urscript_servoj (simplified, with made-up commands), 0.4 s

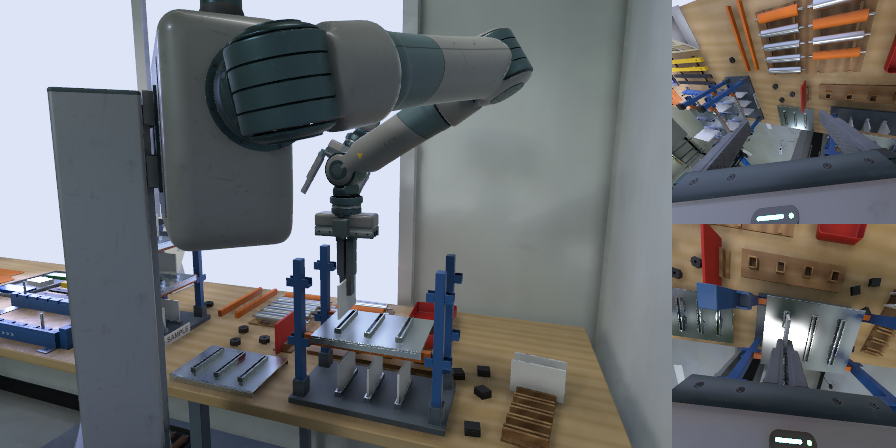R joints 101 -15 -116 115 -92 60 82, 325 150 1040, 0 0 -100, 72 -70 1, 4. L joints -43 122 24 102 -59 92 -107, 416 500 1194, -51 2 -86, 65 -64 -41, 128. Torso joints 892. Base. Camera -71 -712 1342, 39 91 -17, 92 -40 0
right: servoj([1.7672, -0.2618, -2.0243, 2.0078, -1.6133, 1.0415, 1.4386])
right: rq_move(248)
left: servoj([-0.7511, 2.1268, 0.4150, 1.7868, -1.0307, 1.6038, -1.8609])
left: rq_move(0)
set_torso([0.892])
set_base([0.000, 0.000, 0.0000])

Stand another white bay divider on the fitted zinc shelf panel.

right: servoj([1.7463, -0.2623, -2.0282, 2.0034, -1.6318, 1.0493, 1.4446])
right: rq_move(255)
left: servoj([-0.7510, 2.1255, 0.4145, 1.7859, -1.0313, 1.6044, -1.8625])
set_base([0.000, 0.000, -0.0002])
